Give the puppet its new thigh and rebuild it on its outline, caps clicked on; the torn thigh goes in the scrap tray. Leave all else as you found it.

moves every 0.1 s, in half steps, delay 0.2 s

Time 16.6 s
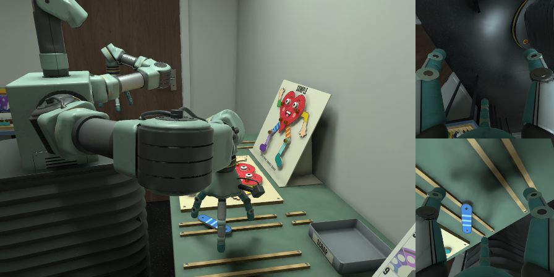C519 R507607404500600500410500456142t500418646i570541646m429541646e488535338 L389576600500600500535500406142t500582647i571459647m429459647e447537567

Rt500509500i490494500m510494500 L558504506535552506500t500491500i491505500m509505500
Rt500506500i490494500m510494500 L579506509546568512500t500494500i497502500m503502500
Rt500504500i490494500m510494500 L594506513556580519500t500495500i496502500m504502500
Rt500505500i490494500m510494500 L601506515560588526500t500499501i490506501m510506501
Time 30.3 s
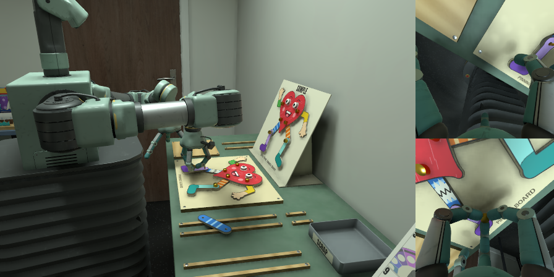C519 R484614497500600500403500475010t500487632i512506632m489506632e507542432 L462607525505600499596494472142t500566646i596445628m403444627e422569581

R485532487499500501500 L499498499
R495524494
Lm499500499
hold
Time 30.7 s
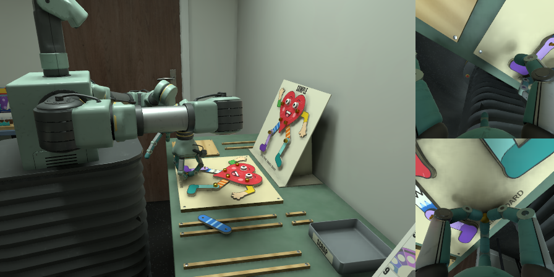C519 R479620492500600499403500475010t500487632i512506632m489506632e508546431 L462607526505600499596494472142t500566646i598443627m404444628e422569581

hold
Rt500502499i496498498m503499498 Lm498499498
Rt500501500i499499500m501500500
Rt500499500i501500500m499500500
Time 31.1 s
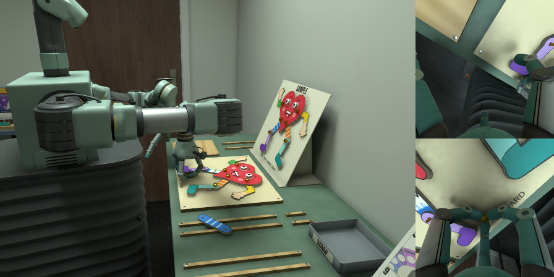C519 R479620493500600499403500475010t500487632i512506632m489506632e508547431 L462607525505600499596494472142t500566646i598443627m405445629e422569581

R499498499500498500500t500498500i502501500m498501500
Rt500496500i503502500m497502500
hold
R500486497
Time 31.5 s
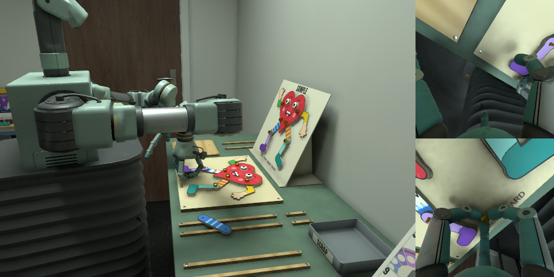C519 R479620493500600499403500474013t500486632i514507632m487507632e508547431 L462607525505600499596494472142t500566646i598443627m404444628e422569581

R499474496i501501500
R499464496t500499500m499501500
R500462497
R517462501501508499500t500499501i500500501m499500501
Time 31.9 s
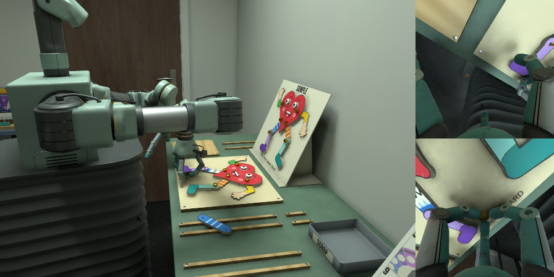C519 R479617492500600499404500474019t500483632i516508632m485509632e508545430 L462607525505600499596494472142t500566646i598443627m404444628e422569581

R537462504501516499500m499500501
R559466508500528500500
R575474510500536500500 L503496497
R587482512500542500500i500501500 L522498485500502500500e525512483
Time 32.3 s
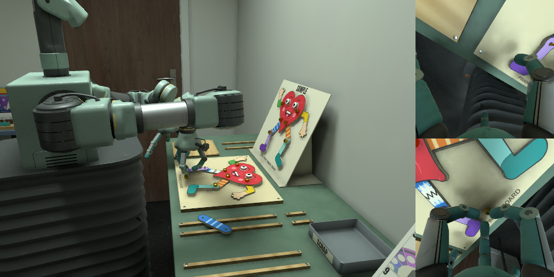C519 R483612493500600500402500479020t500482633i516509633m484509633e508542429 L462607525505600499596494472142t500566646i598443627m404444628e422569581

R591486513500544500500 L548500472500506500500
R591490513501546501500 L575504455500510500500
R590494515503546500500 L595506444501512501500
R584500514501544499500 L606512440500512500500
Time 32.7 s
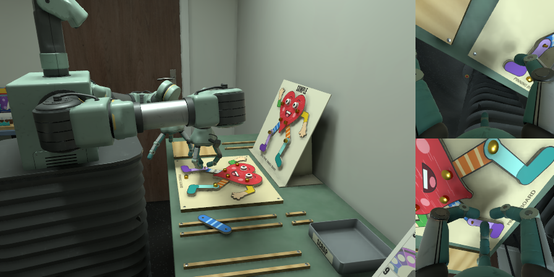C519 R497610495500600499400500502020t500482633i516509633m484509633e509540427 L467607523505600498595495470142t500566646i598443627m404444628e425570579

R577502516501542499500 L604518442500510500500
R560506518500538500500 L588526451500508500500
R542510516500532500500 L568530461e546528444
R522514512 L542530478
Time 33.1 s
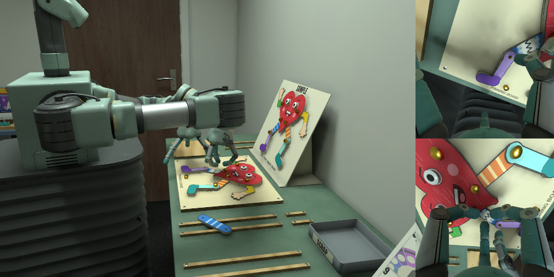C519 R512610499499600500404499530021t500482633i516509633m484509633e508541429 L486611513504600498593496464142t500566646i598443627m404444628e442574566

R508516506 L520530489500502497500
R501512501 L503532497
L496534501
L490536504
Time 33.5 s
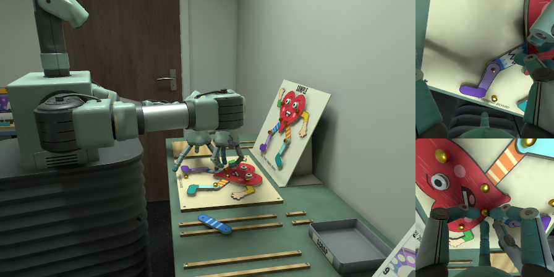C519 R515612500499600500407499537021t500482633i516509633m484509633e508543431 L491616510504600498593496462142t500566646i598443627m404444628e444577561

L488544505
L491542505
hold
hold
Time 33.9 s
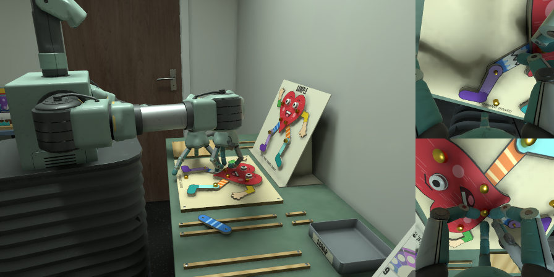C519 R515613500500600500407500537021t500482633i516509633m484509633e508544431 L490618511510599496592489462142t500571643i598443627m404444628e440583561

hold
hold
hold
hold
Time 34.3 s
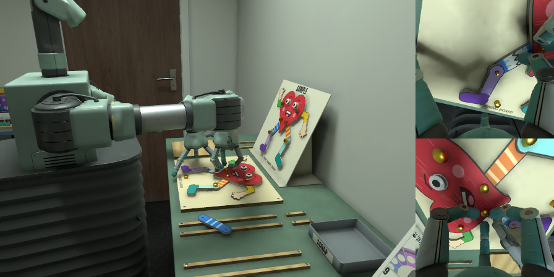C519 R515613500500600500407500537021t500482633i516509633m484509633e508544431 L490619511512599495591487462142t500571643i598443627m404444628e439585562

R500510500500502500500
R500520500
R500528500
R503526500
R503518500
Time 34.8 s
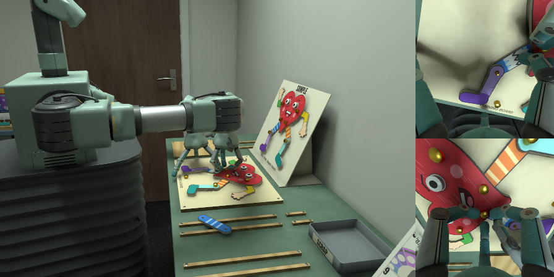C519 R515615501500600500408500538021t500482633i516509633m484509633e508546432 L491619511512599495591487462142t500571643i598443627m404444628e439585562

R501510499
hold
hold
Rt500505500i496497500m505498500
hold
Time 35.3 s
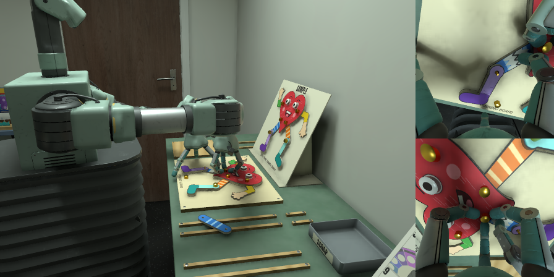C519 R515618501500600500408500538020t500482633i516509633m484509633e507547432 L490619511512599495591487462142t500571643i598443627m404444628e439585562

R501502499500498500500t500505500i496497500m504498500
Rt500502500i496498500
Rt500506496i490495493m510494493
Rt500513489i481489483m519489483
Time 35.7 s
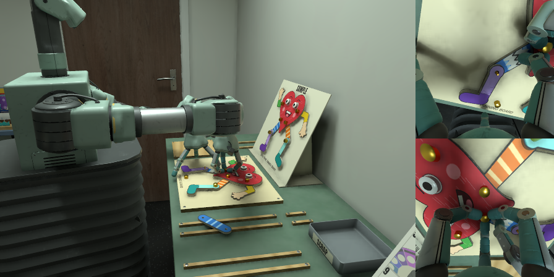C519 R515618501500600500407500538012t500486633i513507633m488507633e507547432 L490619511512599495591487462142t500571643i598443627m404444628e439585562

Rt500519484i476486474m525486474
Ri477486476m524487476
Rt500517487i477487478m523488478
Rt500516488m523489480
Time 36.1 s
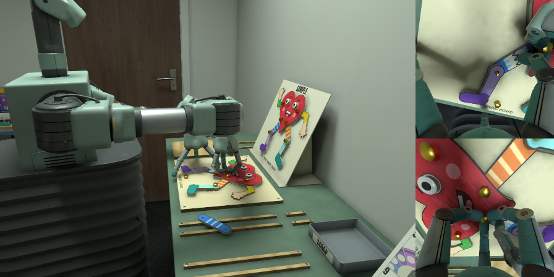C519 R515618501500600500407500537007t500489630i511506630m490505630e507548432 L491619511512599495591487462142t500571643i598443627m404444628e439585562

Ri477486478
R500488500t500513490i480488483m520491484
R500470500t500511492i483489486m518493487
R501458499t500510493i485490488m516494489
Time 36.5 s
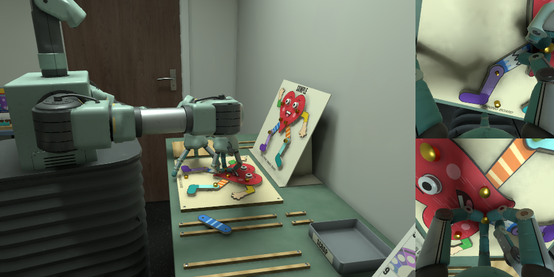C519 R515618501500600500407500537007t500489630i511506630m490504630e507548432 L490619511512599495591487462142t500571643i598443627m404444628e439585562

R501462499t500509494i486491489m514494490
R501472499t500508495m513494491
Ri486493490m512494491
Rt500508495m512495492
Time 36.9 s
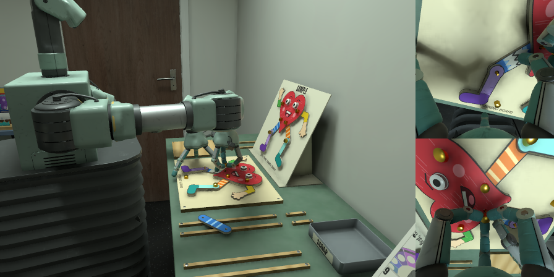C519 R515612501500600500407500537008t500488630i512506631m490506631e508544432 L490619511512599495591487462142t500571643i598443627m404444628e439585562

Rt500507495i487494490m511495492
Ri487493491
Rm511495492
Rt500506496i489494492m510496493 L497526500t500504504i477513517m521512516
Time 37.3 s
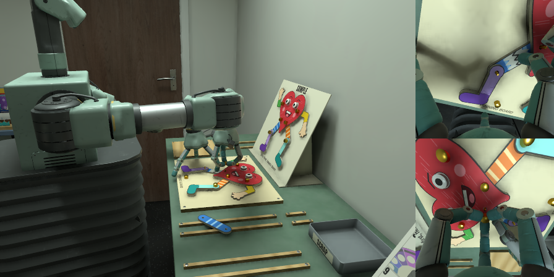C519 R515611501500600500407500537008t500488631i512506631m490506631e508543431 L491619511512599495591487462142t500571643i598443627m404444628e439585562

Rt500505497i490495493m508497495 L502502496t500512504i472516520m526515519
Rt500504498i492496495m507498496 L503478494t500512503
Rt500503499i493497496m506498497 L489464500t500505501i479512512m522512512
R497498494m505498497 L467458512t500501500i482510509m519511509
R485496484500498500500t500503498i494498496m505499497 L449454531m510506505
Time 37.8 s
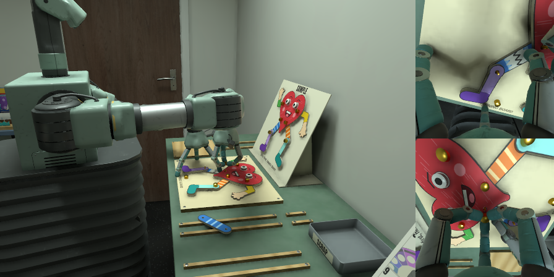C519 R515611501500600500407500537009t500488631i512506631m490506631e508543432 L491618511508600497592491462142t500583647i581453640m418453640e441581562

R471496475501496499500 L445456543t500498500i500500501m499500500
R450500464500492500500t500502498m505499497 L460466548i504498498m495497498e463478540
R431504458500490500500i495497497 L477478543t500498500i505497498
R414510452500488500500t500502499m504498497 L492490527
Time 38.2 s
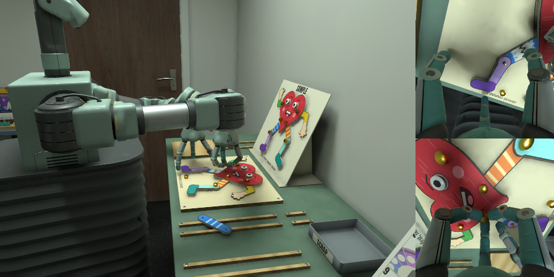C519 R514611499500600500407500537010t500487631i512507632m489507632e508543429 L485611515505600498592494462140t500583647i565462649m435462649e440573568

R408516451500490500500i495498497
R418526459500490500500m504498498 L499496501
R435532468
R460536480
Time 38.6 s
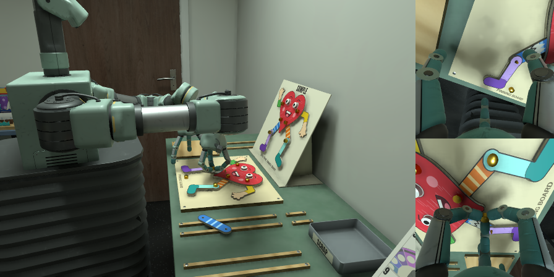C519 R502613492500600500405500531010t500487632i512506632m489507632e510544423 L482609521505600498592495462142t500581647i570460647m430460647e435571572

R481534491499498501500
R493524495
L499498499
hold
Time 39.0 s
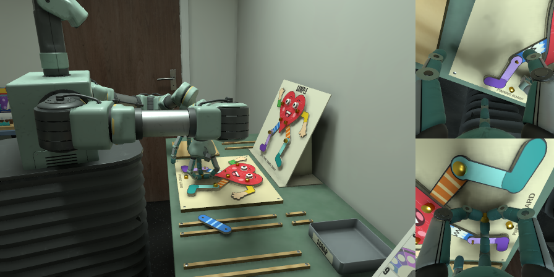C519 R493619488500600500404500528010t500487632i512507632m489507632e510548421 L482609521505600498592495462142t500581647i570459647m430460647e435571572

hold
Rt500501500i497499499m502499499 Lt500497501i497502501m503502501
Rt500501500i499500500m501500500 Lt500493502i492505503m508505503
Rt500498500i501501500m499501500 Lt500500499i499500500m500500499
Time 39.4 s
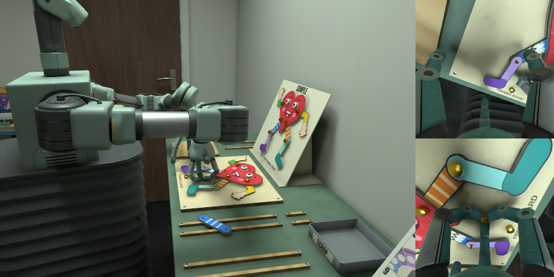C519 R493620488500600500404500528010t500487632i512507632m489506632e510549422 L482609521505600498592495462142t500581647i570460647m430460647e435571572

Rt500497500i502501500m497502500 Lt500502499i502499499m498498499
R499500499501498499500t500496500i503502500m496502500
R499498499t500494500i505503500m494504500 Li502499499
R499488499t500494501i506504501m494504501
